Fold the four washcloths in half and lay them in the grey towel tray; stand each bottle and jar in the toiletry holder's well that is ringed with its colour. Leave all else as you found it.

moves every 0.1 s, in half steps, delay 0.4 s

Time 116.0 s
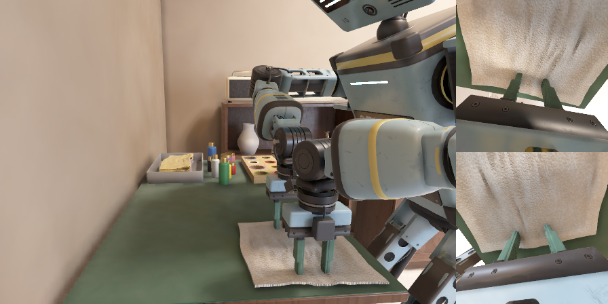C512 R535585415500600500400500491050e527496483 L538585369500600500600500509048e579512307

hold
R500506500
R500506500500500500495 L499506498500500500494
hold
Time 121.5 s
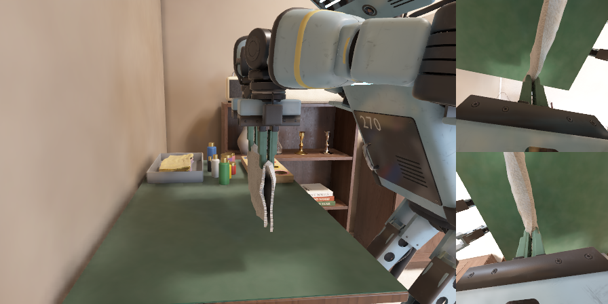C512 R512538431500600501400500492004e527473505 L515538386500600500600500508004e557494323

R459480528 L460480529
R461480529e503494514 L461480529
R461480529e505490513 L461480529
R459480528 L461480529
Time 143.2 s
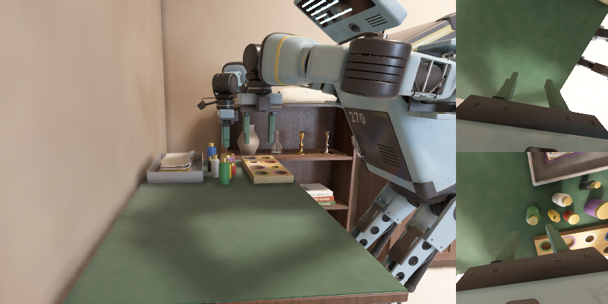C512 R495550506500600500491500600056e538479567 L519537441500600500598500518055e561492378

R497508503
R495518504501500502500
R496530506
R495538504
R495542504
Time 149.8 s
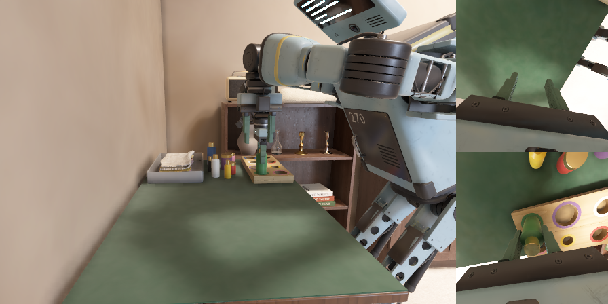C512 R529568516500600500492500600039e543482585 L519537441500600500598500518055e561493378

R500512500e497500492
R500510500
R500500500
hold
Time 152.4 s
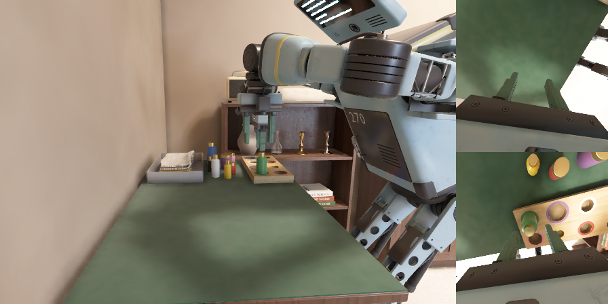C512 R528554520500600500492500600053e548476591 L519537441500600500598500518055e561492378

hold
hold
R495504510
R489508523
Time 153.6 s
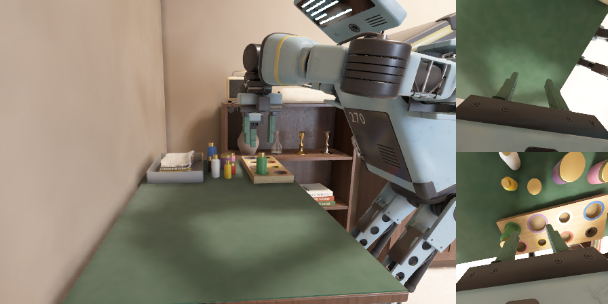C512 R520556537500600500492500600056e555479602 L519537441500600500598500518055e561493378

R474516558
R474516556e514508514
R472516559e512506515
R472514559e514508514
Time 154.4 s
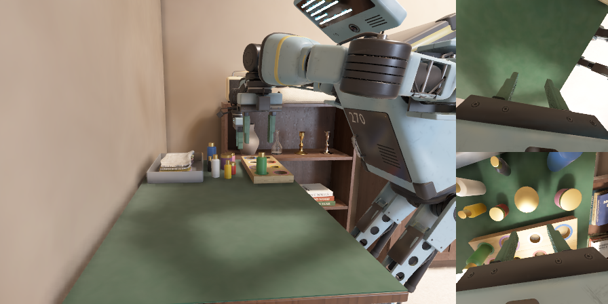C512 R509563562500600500492500600059e562485612 L519536441500600500598500518055e561492378

R476520551
R481526543
R489536527e494508496
R495544510
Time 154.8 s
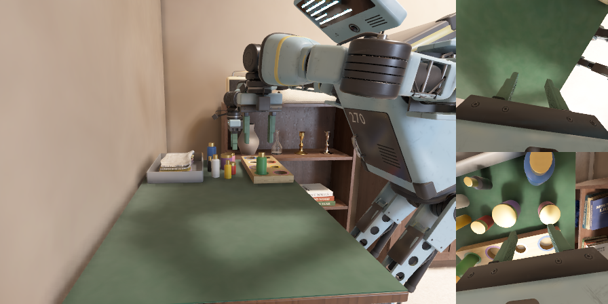C512 R503566575501600500492500600062e564488614 L519537441500600500598500518055e561493378

R498542501
R500534500
R500516500
R500504500
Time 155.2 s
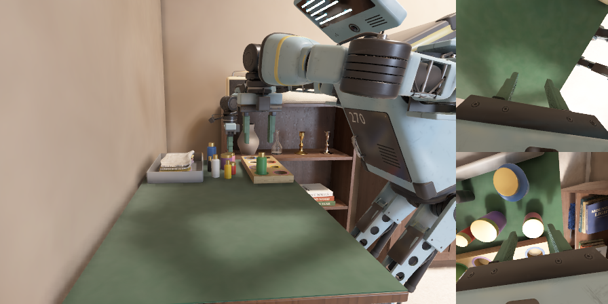C512 R500573583501600500492500600062e563490614 L519536441500600500598500518055e561492378

hold
R500500500500500500497
hold
R500500500500500500497
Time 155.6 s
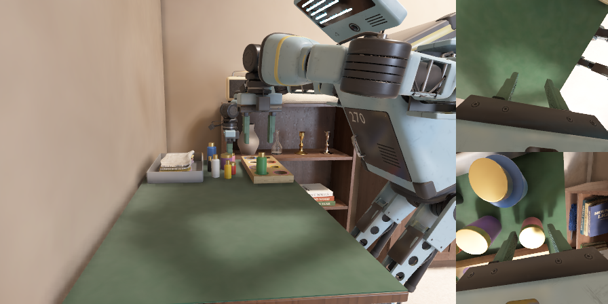C512 R500579583501600500492500600062e562492613 L519537441500600500598500518055e561492378

hold
R500500500500500500497
hold
R500500500500500500497
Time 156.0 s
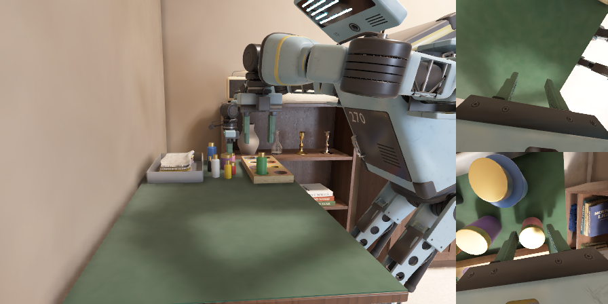C512 R500579583501600500492500600056e562492613 L519537441500600500598500518055e561492378

hold
R500500500500500500497
hold
R500500500500500500497
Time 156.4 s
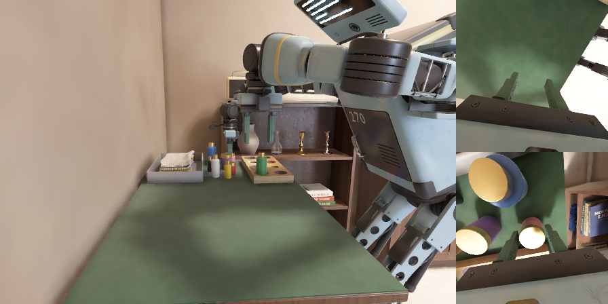C512 R500579583501600500492500600050e562492613 L519537441500600500598500518055e561492378

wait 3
R500488500
R500474500
R500460500
R502454499501500502500
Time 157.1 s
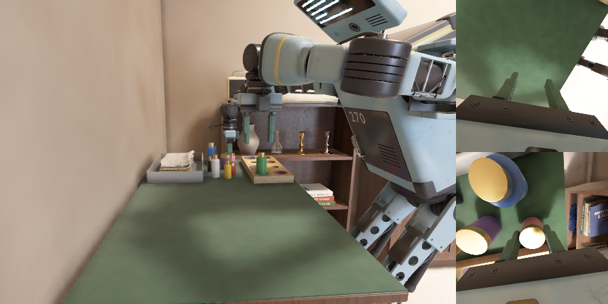C512 R500579583501600500492500600047e562492613 L519537441500600500598500518055e561492378

R509456490
R519466481
R530480472
R540492462e512488509
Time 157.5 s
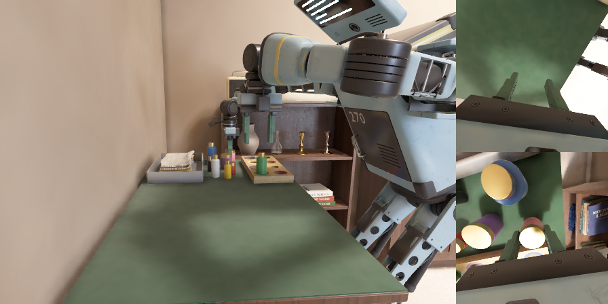C512 R500572583500600500492500600047e564490615 L519537441500600500598500518055e561492378

R545500458
R546500456
R544500457
R545500458
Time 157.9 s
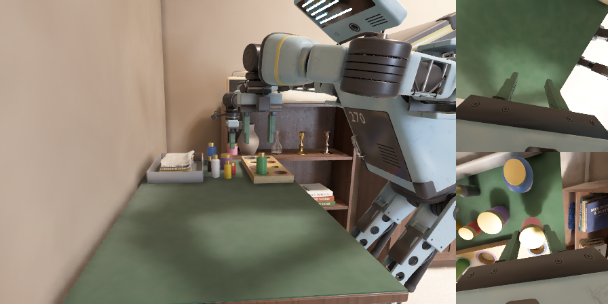C512 R505566578499600500492500600047e567487617 L519537441500600500598500518055e561492378

R546500458
R546500456
R544500457e494492496
R546500456499500498500e492490495
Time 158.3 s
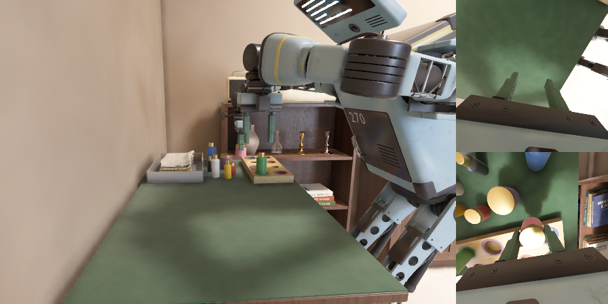C512 R514566568499600501492499600047e568487618 L519536441500600500598500518055e561492378

R546500456e491494493
R544500457e488498491
R544500457e485496488
R546500458
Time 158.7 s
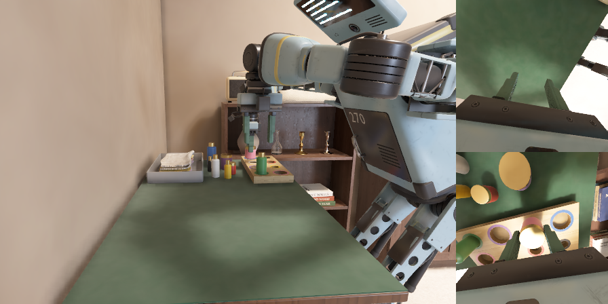C512 R524566559499600500492499600047e567486617 L519536441500600500598500518055e561492378

R545500458
R544500457
R540500452
R533500450
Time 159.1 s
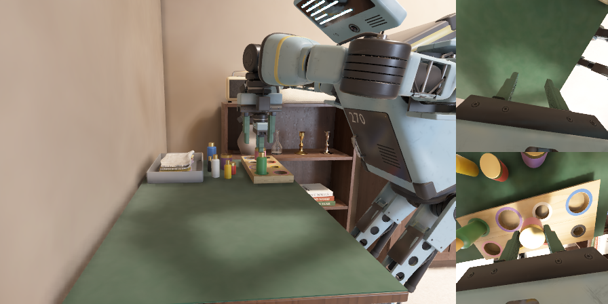C512 R534566549500600500492500600047e564485614 L519536441500600500598500518055e561492378

R525500444e460490455
R517500441e456488448
R514500440
R513500442
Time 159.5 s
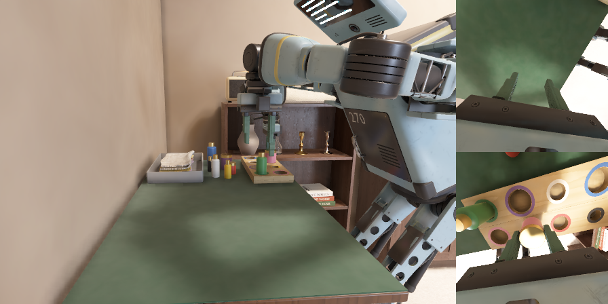C512 R543567539499600500492500600047e558485608 L519537441500600500598500518055e561493378

R511498447
R510506456
R506510470
R503514484
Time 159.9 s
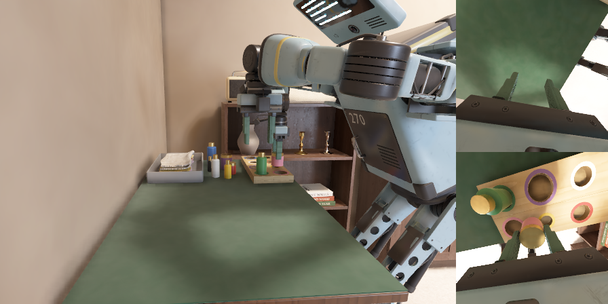C512 R547567527500600500492500600047e549483596 L519537441500600500598500518055e560493378

R502510495
hold
R500500500
hold
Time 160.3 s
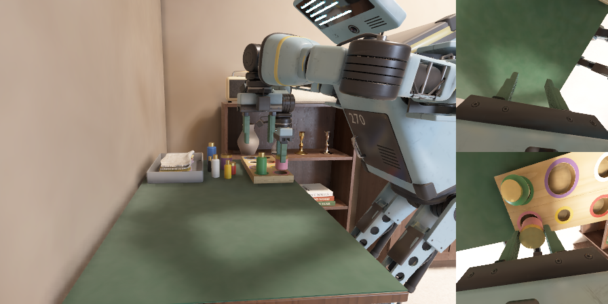C512 R549568518500600500492500600047e545485589 L519537441500600500598500518055e560493378

hold
R498502501
R496504499
R496506499
R496506499
R498508501
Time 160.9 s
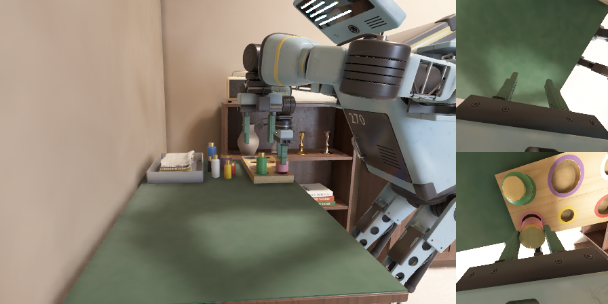C512 R549569518500600500492500600047e545485589 L519537441500600500598500518055e561493378

R500510500
R500510500
R500510500
R500510500
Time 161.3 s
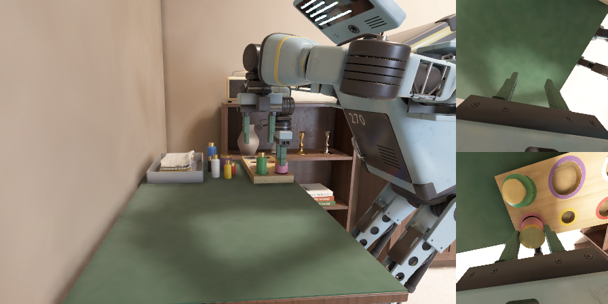C512 R548570518500600500492500600047e544486589 L519537441500600500598500518055e561493378

R500510500e499502496
R500510500e499500496
R500512500e498502494
R500514500
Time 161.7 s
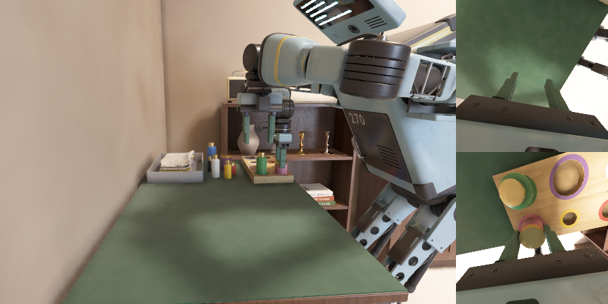C512 R548573518500600500492500600047e544488588 L519537441500600500598500518055e561493378

R500510500
R500500500 L500500500
hold
hold
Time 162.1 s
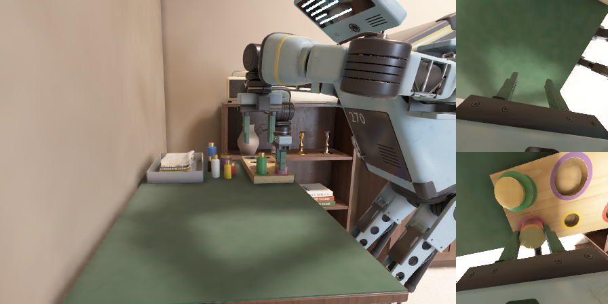C512 R548576518500600500492500600047e544488587 L519537441500600500598500518055e561493378

hold
hold
hold
R500500500500500500515
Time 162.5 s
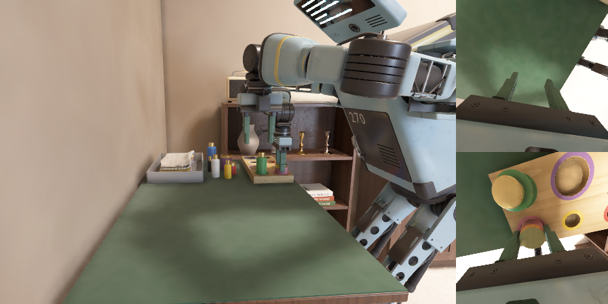C512 R548576518500600500492500600047e544489588 L519537441500600500598500518055e561493378

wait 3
R500498500
R500488500
R500478500
R500476500
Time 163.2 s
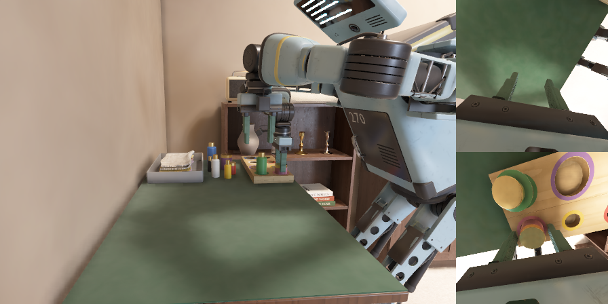C512 R548576518500600500492500600062e544489588 L519537441500600500598500518055e561493378

R500476500
R500474500
R500476500
hold
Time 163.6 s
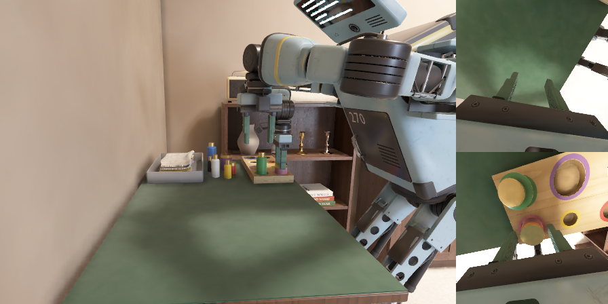C512 R548572518500600500492500600062e544487588 L519537441500600500598500518055e561493378

R500496500
hold
hold
R498488501500500500497
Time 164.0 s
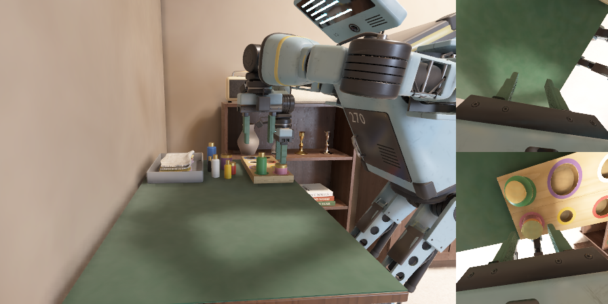C512 R548567518500600500492500600062e545484589 L519537441500600500598500518055e561493378

R494476502
R491462503
R489454504500500500497e512470509 Le500500500
R485448505e515464512
R481448505499500498497
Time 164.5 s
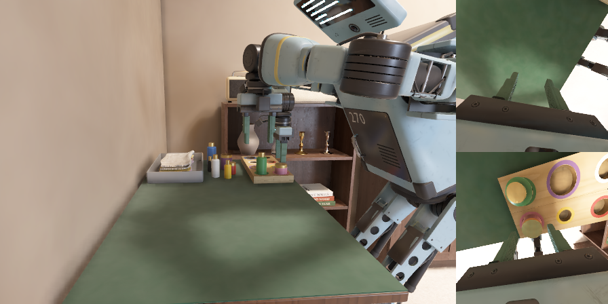C512 R547565518500600500492500600059e546483590 L519537441500600500598500518055e561493378

R465464508
R450482509502500499497
R441494508
R437500508500500500497
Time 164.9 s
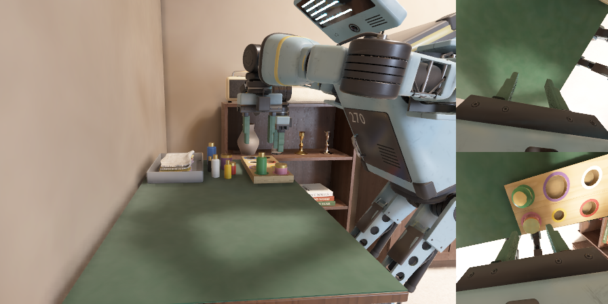C512 R544554519500600500492500600053e549476593 L519537441500600500598500518055e561493378

R435502509
R437502508501500502497e495500491
R436506506
R438512505
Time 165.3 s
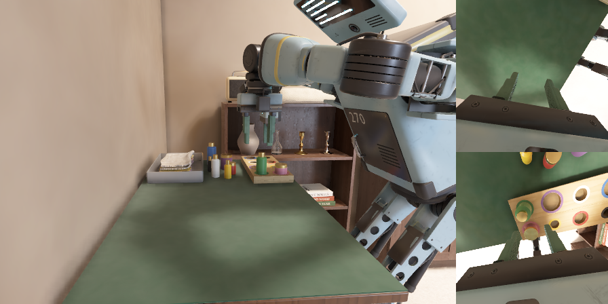C512 R532551521501600500492500600047e549477593 L519537441500600500598500518055e561493378

R439520503
R441526502
R441528502
R441526502e485518476
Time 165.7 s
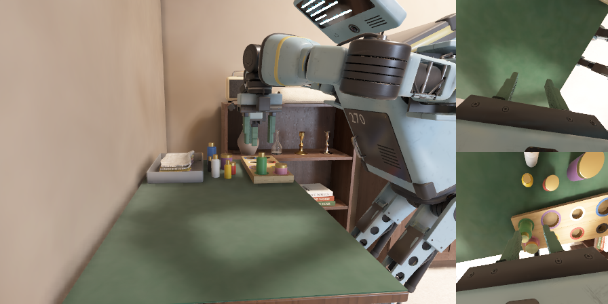C512 R518553523500600500492500600044e547479591 L519537441500600500598500518055e561493378

R444528503e487512475
R449532501
R467542501
R484554502
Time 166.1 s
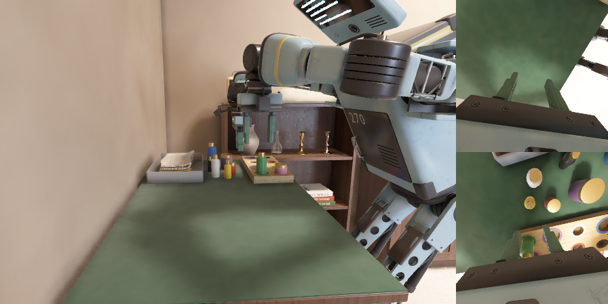C512 R505559523501600500492500600044e544483586 L519537441500600500598500518055e561493378

R494556500
R498550501
R500540500
R500530500
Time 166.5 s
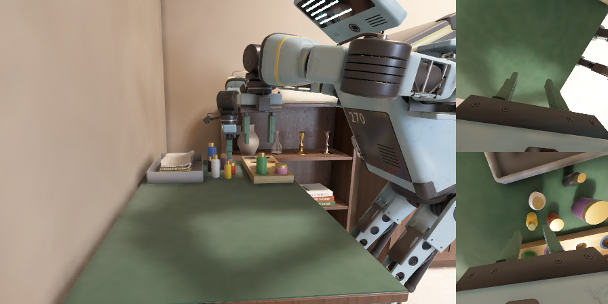C512 R498568524501600500492500600044e541489582 L519537441500600500598500518055e561493378

R500516500498500501500
hold
R500500500
hold
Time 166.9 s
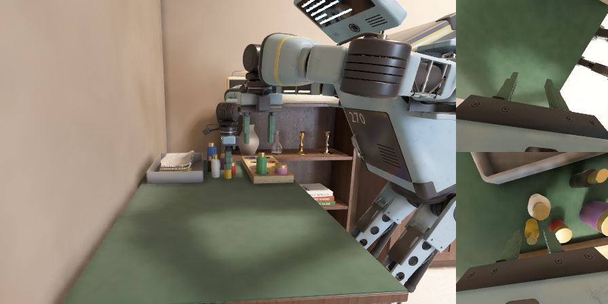C512 R497577524500600501492499600044e540494580 L519537441500600500598500518055e561493378

R500500500500500500497
hold
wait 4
R500500500500500500497
hold
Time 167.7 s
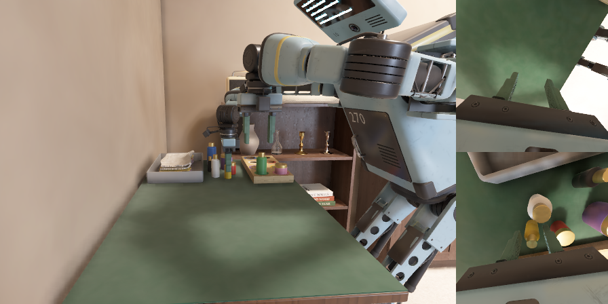C512 R498578524500600500492500600044e540495581 L519537441500600500598500518055e561493378

R500500500500500500497
hold
R500500500500500500497
hold
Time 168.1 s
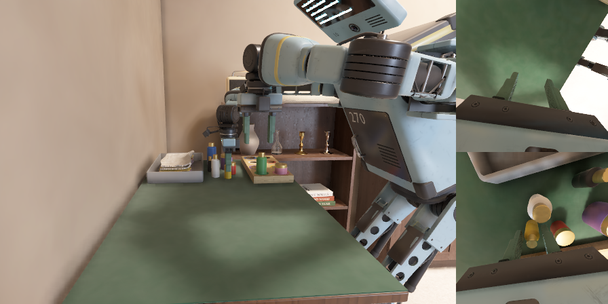C512 R498578524500600500492500600038e540495581 L519537441500600500598500518055e561493378

R500500500500500500497
hold
R500500500500500500497
hold
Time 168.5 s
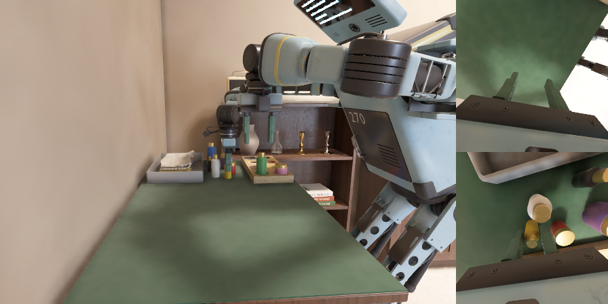C512 R498578524500600500492500600032e540495581 L519537441500600500598500518055e561493378

R500500500500500500497
hold
hold
hold
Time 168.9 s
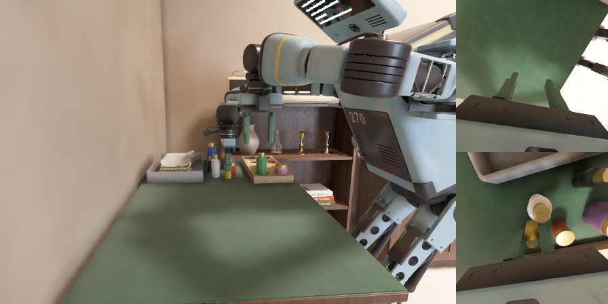C512 R498578524500600500492500600027e540495581 L519537441500600500598500518055e561493378

R500488500
R500476500e499480498
R500464500
R502458499
R508458505
R519464510
R532478518
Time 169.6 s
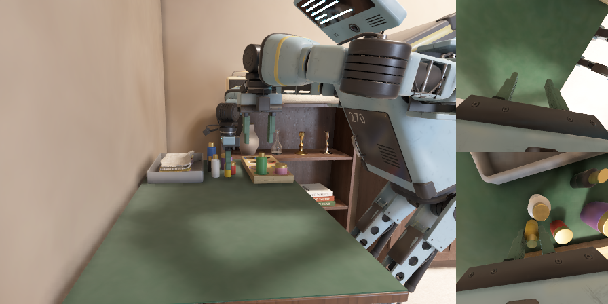C512 R498574524500600500492500600027e541491581 L519537441500600500598500518055e561493378

R542492527
R548498532
R549500531
R551500530e524488538
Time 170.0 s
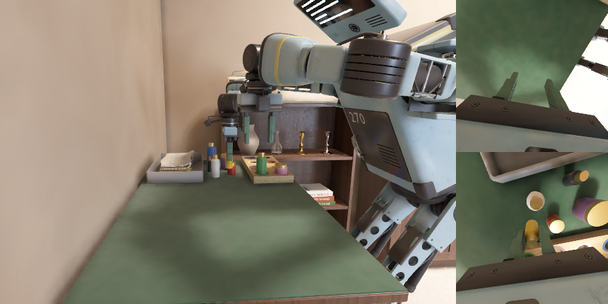C512 R500566525500600500492500600027e543487586 L519537441500600500598500518055e561493378

R553500528
R553500523
R554500519
R556500514502500499500
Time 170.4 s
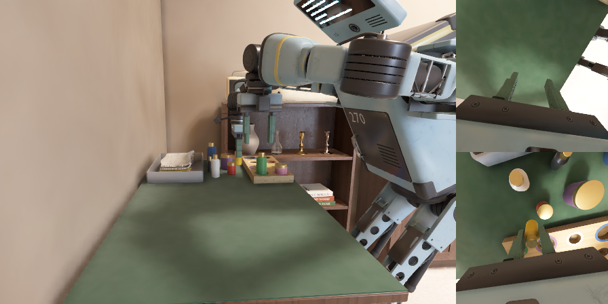C512 R511566532500600500492500600027e548485595 L519537441500600500598500518055e561493378

R558500509
R560500506
R558500507e518496521
R558500507e515492518
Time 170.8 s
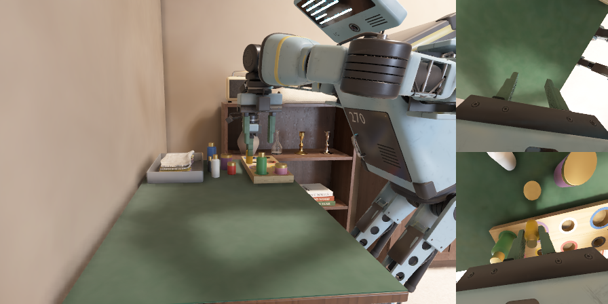C512 R522565537499600500492500600027e554485603 L519537441500600500598500518055e561493378

R557500505
R551504505
R542502504
R529512504
